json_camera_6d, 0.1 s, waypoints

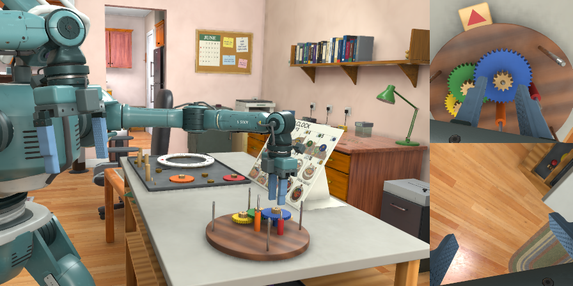R -229 26 631, 9 99 13, 36 -16 92, 110. L 170 152 1031, -2 98 18, 40 17 -90, 35. Base. Camera 424, 3 -98 -17
{"right": {"position": [-0.229, 0.026, 0.631], "rotation": [-0.930, 0.035, 0.367, 0.357, -0.157, 0.921], "gripper": 0.110}, "left": {"position": [0.170, 0.152, 1.031], "rotation": [0.916, -0.048, 0.397, 0.399, 0.171, -0.901], "gripper": 0.035}, "base": [0.000, 0.000, 0.000]}

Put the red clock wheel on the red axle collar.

{"right": {"position": [-0.229, 0.026, 0.631], "rotation": [-0.930, 0.035, 0.367, 0.357, -0.157, 0.921], "gripper": 0.110}, "left": {"position": [0.161, 0.116, 1.116], "rotation": [0.916, -0.047, 0.397, 0.399, 0.171, -0.901], "gripper": 0.035}, "base": [0.001, -0.001, 0.000]}
